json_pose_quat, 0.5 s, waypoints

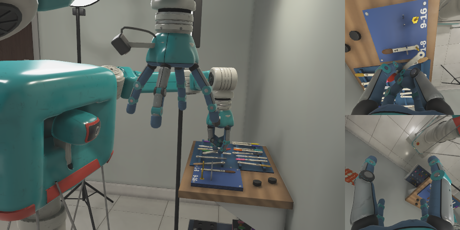R 405 -141 257, 0 0 -100, 0 100 0, 126, tips 0 -73 123, 72 0 123, 0 72 123, -72 0 123. L 437 262 68, 0 0 -100, -70 -71 0, 0, tips 0 -12 105, 10 0 123, 0 16 79, -11 0 124. Base. Camera 546 -604 355, -28 94 -21, 96 29 3
{"right": {"position": [0.405, -0.141, 0.257], "rotation": [0.002, 0.000, -1.000, 0.000], "gripper": 0.126, "thumb": [0.000, -0.073, 0.123], "index": [0.072, 0.000, 0.123], "middle": [0.000, 0.072, 0.123], "ring": [-0.072, 0.000, 0.123]}, "left": {"position": [0.437, 0.262, 0.068], "rotation": [0.001, -0.924, 0.381, -0.002], "gripper": 0.000, "thumb": [0.000, -0.012, 0.105], "index": [0.010, 0.000, 0.123], "middle": [0.000, 0.016, 0.079], "ring": [-0.011, 0.000, 0.124]}, "base": [0.000, 0.000, 0.000]}

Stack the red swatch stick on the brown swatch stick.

{"left": {"position": [0.448, 0.237, 0.068], "rotation": [0.002, -0.759, 0.651, -0.003], "thumb": [0.000, -0.014, 0.102], "index": [0.005, 0.000, 0.121], "middle": [0.000, 0.017, 0.079], "ring": [-0.006, 0.000, 0.122]}}
